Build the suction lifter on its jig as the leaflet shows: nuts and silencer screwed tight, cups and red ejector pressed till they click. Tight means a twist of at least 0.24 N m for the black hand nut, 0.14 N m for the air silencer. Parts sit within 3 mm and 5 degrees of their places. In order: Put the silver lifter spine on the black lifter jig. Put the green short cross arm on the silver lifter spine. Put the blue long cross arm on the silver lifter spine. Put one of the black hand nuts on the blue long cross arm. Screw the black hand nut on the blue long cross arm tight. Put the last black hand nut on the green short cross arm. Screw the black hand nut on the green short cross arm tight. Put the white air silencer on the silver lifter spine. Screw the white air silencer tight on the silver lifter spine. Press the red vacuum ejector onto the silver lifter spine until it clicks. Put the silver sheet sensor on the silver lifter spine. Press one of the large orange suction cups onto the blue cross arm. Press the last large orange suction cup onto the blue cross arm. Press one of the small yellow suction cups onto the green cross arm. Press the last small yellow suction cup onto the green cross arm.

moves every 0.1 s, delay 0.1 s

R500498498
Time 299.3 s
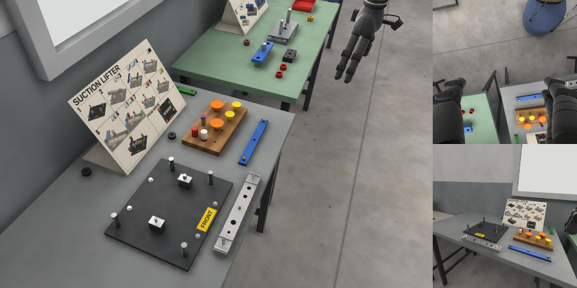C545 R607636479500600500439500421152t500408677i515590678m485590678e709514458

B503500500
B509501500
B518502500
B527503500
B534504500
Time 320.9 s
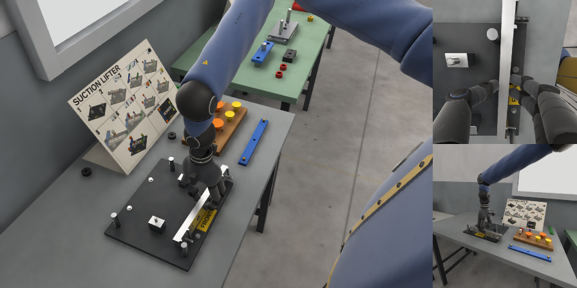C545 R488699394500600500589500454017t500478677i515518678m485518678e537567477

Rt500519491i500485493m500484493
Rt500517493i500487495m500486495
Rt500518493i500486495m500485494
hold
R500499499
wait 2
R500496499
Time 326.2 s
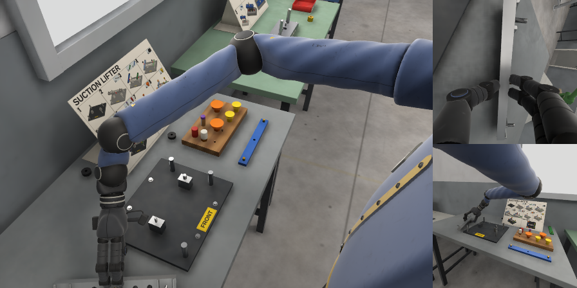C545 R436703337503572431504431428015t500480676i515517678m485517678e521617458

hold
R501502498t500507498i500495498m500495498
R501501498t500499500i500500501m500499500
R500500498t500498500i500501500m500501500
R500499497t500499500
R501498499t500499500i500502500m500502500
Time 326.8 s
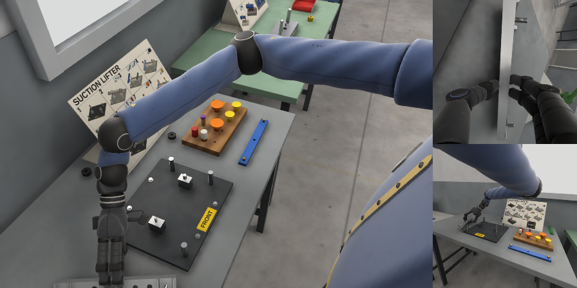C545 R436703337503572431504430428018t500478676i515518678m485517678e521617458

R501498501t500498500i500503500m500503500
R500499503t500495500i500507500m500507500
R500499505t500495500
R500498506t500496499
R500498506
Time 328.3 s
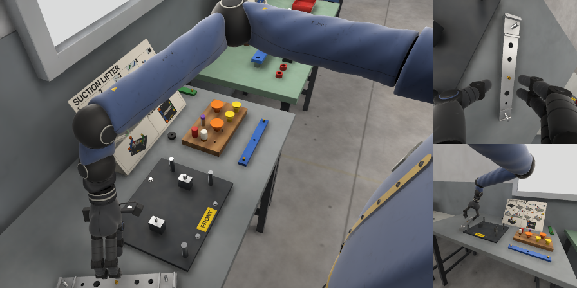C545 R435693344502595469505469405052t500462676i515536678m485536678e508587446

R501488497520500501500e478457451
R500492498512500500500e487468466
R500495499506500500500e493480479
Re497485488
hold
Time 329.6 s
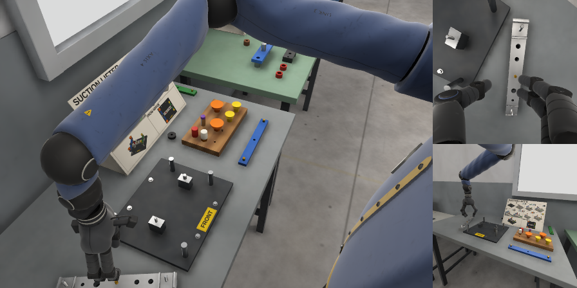C545 R435688343500600500505500400052t500462676i515536678m485536678e498566424

hold
R501501494
R501504488
R501507484
R502510483
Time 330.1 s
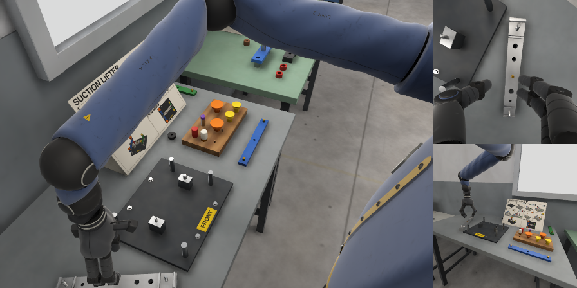C545 R435689341500600500505500400052t500462676i515536678m485536678e497567422

R502511486
R501509492
R501506496
R501503498
R501501499
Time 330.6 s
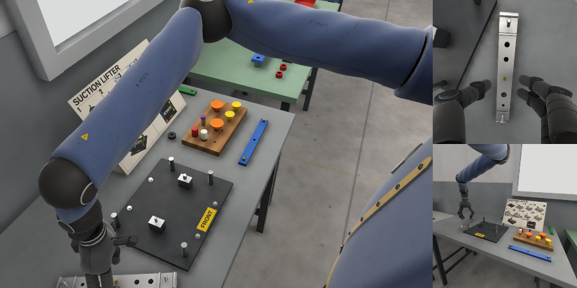C545 R436694336500600500505500400052t500462676i515536678m485536678e495571417

hold
hold
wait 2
R501509499i500499500
R501520499t500506499i500495499m500495499
R501524499499500500500t500502500i500497500m500497500e498515498
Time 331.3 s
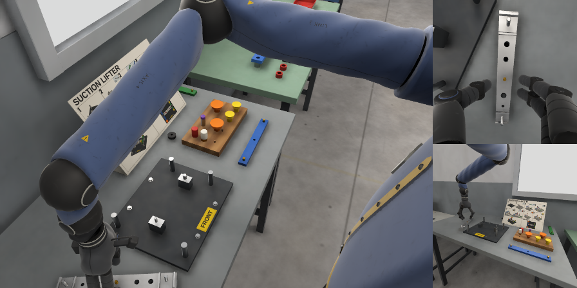C545 R436696335500600500505500400052t500462676i515536678m485536678e495572417

R501522499t500505499i500496499m500496499e499513500
R501518499t500512497i500490498m500490498e499513500
R501513500t500502500i500498500m500499500e499511499
R501505500t500505500i500496500m500496500e500507501
Rt500495502i500505501m500505502
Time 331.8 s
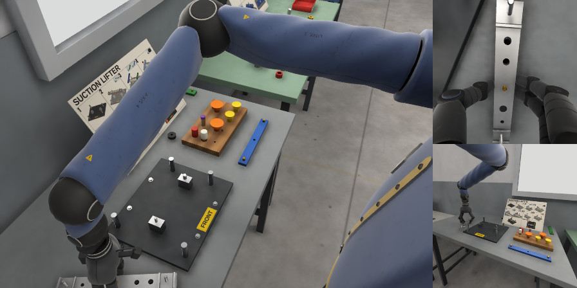C545 R436708335500600499505499400037t500469675i515529677m485529676e494579416

Ri500505502m500505502
Rt500494503i500506502
Rt500494502m500505501
Ri500505501m500505501
R501502500t500497501i500497500m500497500
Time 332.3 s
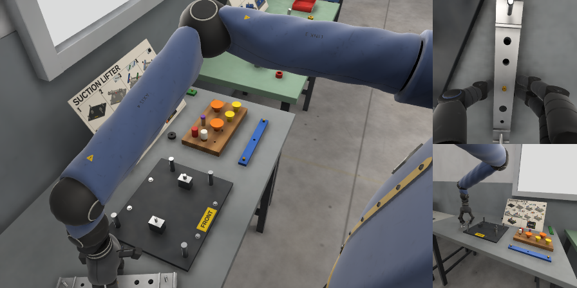C545 R436707335500600499505499400042t500467676i515532678m485533678e494579416

Rt500499501i500495500m500495500
hold
R501503500i500494500m500495500
R501504500t500499500i500495500m500495500
Ri500499500m500495500
Rt500510498i500493498m500494498
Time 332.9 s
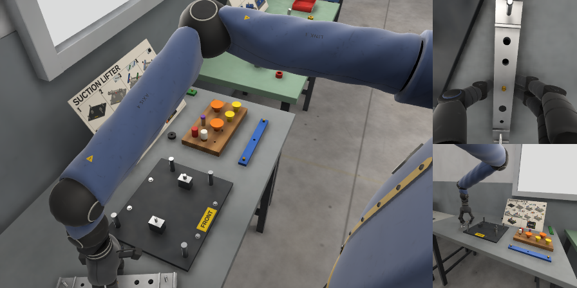C545 R436707335500600500505500400039t500466676i515527678m485528678e494579416

Rt500520494i500487496m500488496
Rt500527491i500481494m500482494
hold
R501502499i500481494m500482494
R501498499
R501492499
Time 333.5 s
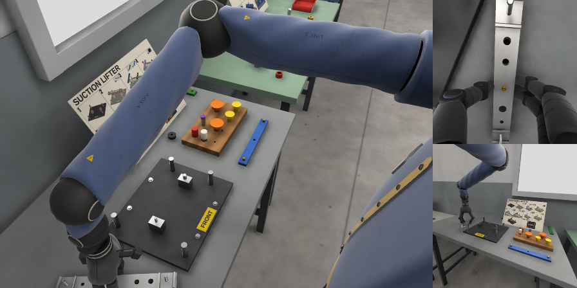C545 R436707335500600500505500400034t500470676i515526678m485526678e494579416

R501485499
R501480500
R501483500
hold
hold
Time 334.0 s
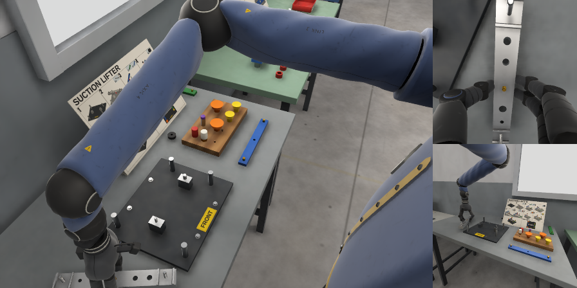C545 R436702335500600499505499400034t500470676i515526678m485526678e495576417

hold
hold
R501491499
R501483500
R502471503500498500500
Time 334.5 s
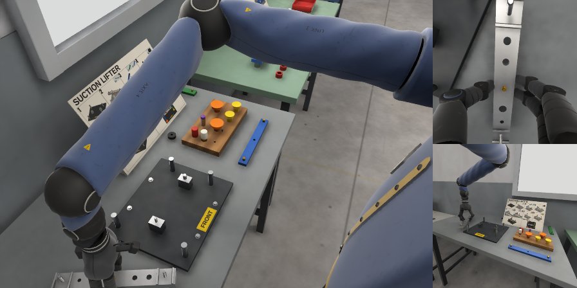C545 R436700335500600499505499400034t500470676i515526678m485526678e495575417

R504463507500496500500e506475509
R507460518500492500500e510470516
R512463529500487500500e515470525
R517474542500481500500e521474536
R520485551500477500500e524479540
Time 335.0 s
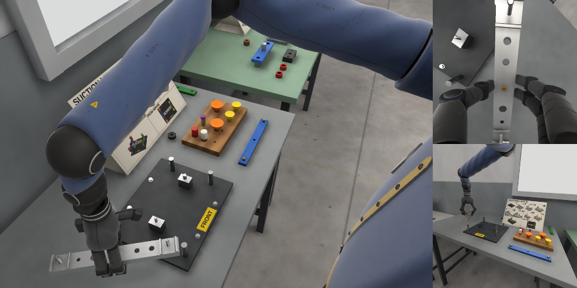C545 R439682345500600500521500402034t500470676i515526678m485526678e500562425

R521492554500474500500e526483541
R521495555500472499500e528484541
R521497554500472499500e529484538
R521498553500473500500e530485536
R521497553500474500500e530486533
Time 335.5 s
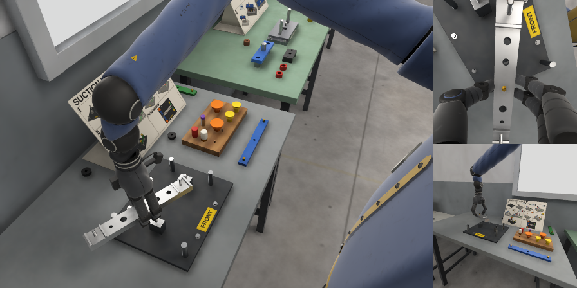C545 R451680375500600499567499426034t500470676i515526678m485526678e515551448

R520498552500475499500e530488532
R518500546500479500500e527492527
R515502538500484500500e523495522
R511504527501490500500e515500515
R507504516501494500500e508503509
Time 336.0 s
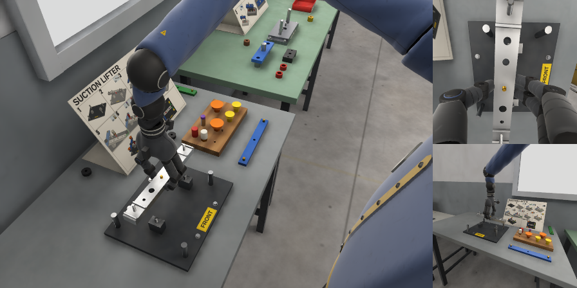C545 R460682401501600499590499457034t500470676i515526678m485526678e530545465

R503504506e502504504
R501504501500499500500e499505501
Re498504500
R501499498
hold
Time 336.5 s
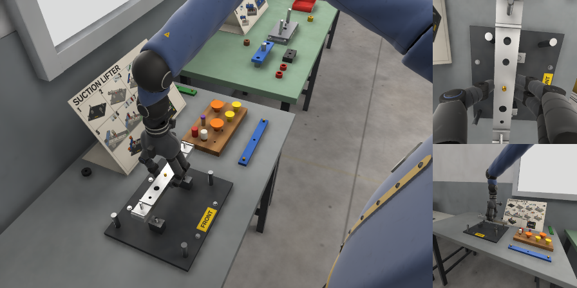C545 R461685405501600499592499461034t500470676i515526678m485526678e533546467

hold
R500497499
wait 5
R500497498
hold
R500497498
R500497498
hold
R501497497
R504499490
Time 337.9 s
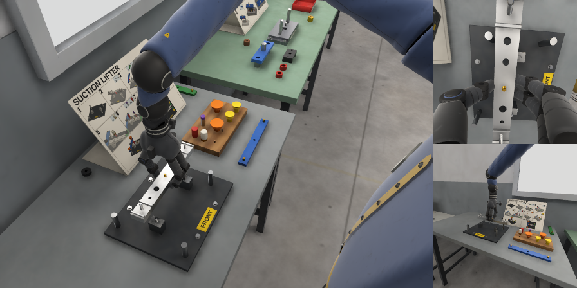C545 R461685404501600499592499461034t500470676i515526678m485526678e532546467

R507500482501501499500
R508501479
R507501480
R505503486
R503504492
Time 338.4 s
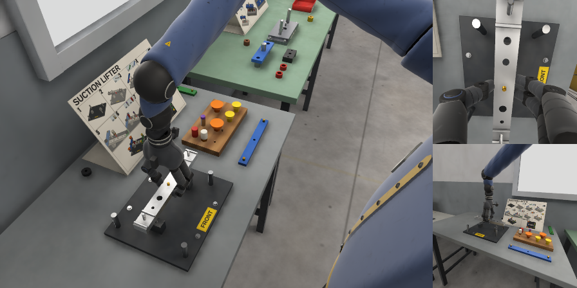C545 R464687397501600500592499460034t500470676i515526678m485526678e529548464

R501505497e496504497
R500506498
R500506498
R501507499
R501509498
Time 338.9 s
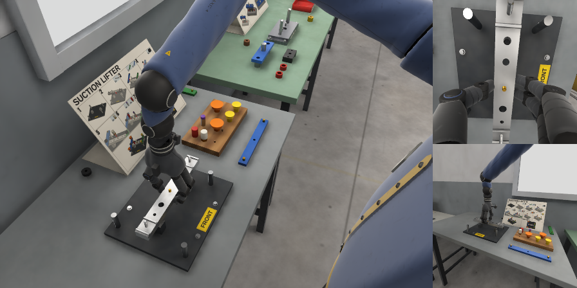C545 R465691395501600500592499460034t500470676i515526678m485526678e527550463

R500507498
R500502498
hold
hold
R500500498t500512497i500490497m500490497
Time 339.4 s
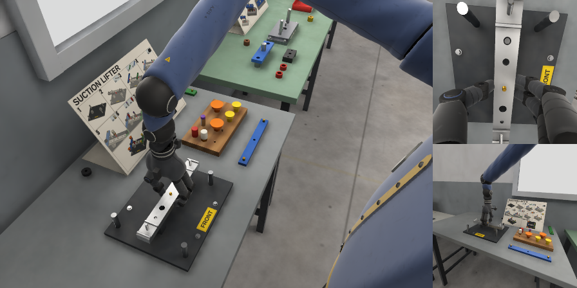C545 R465695395501600500592499460034t500470676i515526678m485526678e526553463

Rt500501500i500499500m500499500
Rt500498500i500501500m500501500
Rt500497500i500503500m500503500
Rt500497500i500504500m500504500
Rt500495500i500507500m500507500
Rt500496500
Rt500498500
